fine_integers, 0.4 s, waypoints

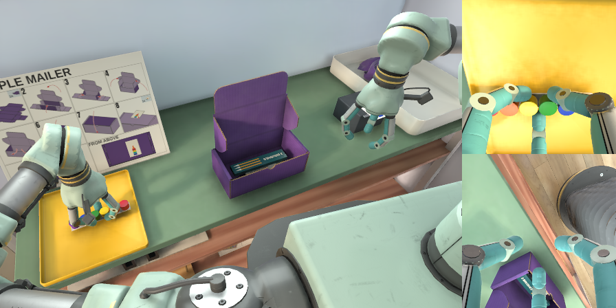R 393 -211 177, 0 0 -100, -64 77 0, 45, tips 0 -31 147, 26 15 147, -26 15 147. L 429 441 33, 0 0 -100, -66 75 0, 27, tips 0 20 146, 17 -9 145, -21 -12 146. Base. Camera -33 234 665, 67 -18 -73, -26 -97 0
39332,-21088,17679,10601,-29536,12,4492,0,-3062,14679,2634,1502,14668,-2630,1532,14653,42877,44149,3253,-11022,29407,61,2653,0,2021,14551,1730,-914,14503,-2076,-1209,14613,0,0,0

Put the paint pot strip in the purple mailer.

39318,-21093,17687,10607,-29548,-4,4499,0,-3088,14686,2632,1525,14660,-2614,1477,14665,40928,39355,9953,-10874,29369,98,1154,0,1331,14191,711,-438,14003,-695,-389,14012,-1,-1,0
